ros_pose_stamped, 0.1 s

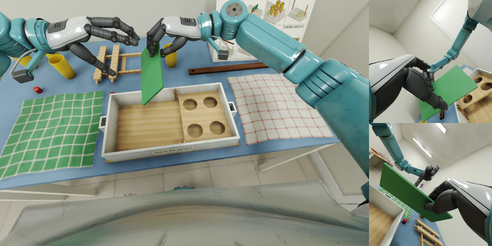R 528 48 213, -4 70 -71, -4 71 71, 0, tips 15 41 125, 20 55 125, 5 56 125. L 468 125 251, 4 -71 -71, -4 71 -71, 96, tips 15 12 123, 21 -106 124, 4 -107 125. Base. Camera 146 -5 489, 47 -4 -88, -8 -100 0
right_pose: {position: {x: 0.5276, y: 0.0476, z: 0.2128}, orientation: {x: 0.026, y: -0.924, z: -0.381, w: 0.012}}
right_gripper: {position: 0.0000}
right_thumb: {thumb_x: 0.0150, thumb_y: 0.0410, thumb_z: 0.1245}
right_index: {index_x: 0.0201, index_y: 0.0553, index_z: 0.1248}
right_middle: {middle_x: 0.0054, middle_y: 0.0562, middle_z: 0.1253}
left_pose: {position: {x: 0.4676, y: 0.1250, z: 0.2508}, orientation: {x: -0.027, y: 0.923, z: -0.383, w: 0.009}}
left_gripper: {position: 0.0960}
left_thumb: {thumb_x: 0.0149, thumb_y: 0.0121, thumb_z: 0.1227}
left_index: {index_x: 0.0209, index_y: -0.1056, index_z: 0.1242}
left_middle: {middle_x: 0.0041, middle_y: -0.1065, middle_z: 0.1254}
base: {forward: 0.0000, left: 0.0000, turn_left: 0.000}

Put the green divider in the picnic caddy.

right_pose: {position: {x: 0.5270, y: 0.0466, z: 0.2128}, orientation: {x: 0.026, y: -0.926, z: -0.377, w: 0.013}}
right_thumb: {thumb_x: 0.0191, thumb_y: 0.0734, thumb_z: 0.1080}
right_index: {index_x: 0.0197, index_y: 0.0353, index_z: 0.1148}
right_middle: {middle_x: 0.0051, middle_y: 0.0441, middle_z: 0.1193}
left_pose: {position: {x: 0.4676, y: 0.1248, z: 0.2508}, orientation: {x: -0.027, y: 0.923, z: -0.383, w: 0.010}}
left_thumb: {thumb_x: 0.0151, thumb_y: 0.0128, thumb_z: 0.1228}
left_index: {index_x: 0.0209, index_y: -0.1057, index_z: 0.1243}
left_middle: {middle_x: 0.0041, middle_y: -0.1070, middle_z: 0.1253}
base: {forward: -0.0001, left: 0.0000, turn_left: 0.000}
